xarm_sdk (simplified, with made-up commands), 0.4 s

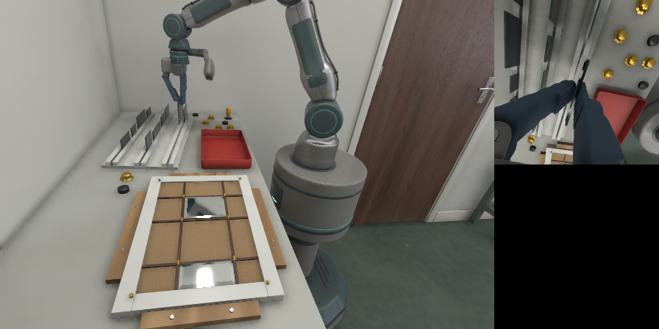R 525 -183 135, 0 0 -100, -100 7 0, 4. Base. Camera 440 808 405, -17 -86 -48, -99 15 8
arm.set_servo_cartesian([525.4, -183.3, 134.9, -179.8, -0.2, -94.0])
arm.set_gripper_position(37)
base.move(0.0, 0.0, 0.0)

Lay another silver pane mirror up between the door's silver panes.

arm.set_servo_cartesian([515.5, -100.0, 141.2, -178.3, 0.0, -93.3])
arm.set_gripper_position(0)
base.move(0.1, 0.0, 0.0)
